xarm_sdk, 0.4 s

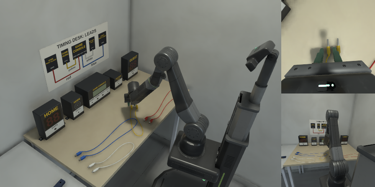R 539 -172 39, 21 -36 -91, -86 -51 0, 30. Base. Camera 11 1055 1131, 28 -75 -60, -92 -38 4
arm.set_servo_cartesian([539.0, -172.4, 38.9, 179.8, -24.7, -59.1])
arm.set_gripper_position(233)
base.move(0.0, 0.0, 0.0)

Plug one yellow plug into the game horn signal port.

arm.set_servo_cartesian([538.2, -172.8, 16.5, 179.9, -24.7, -59.1])
base.move(0.2, 0.0, 0.0)
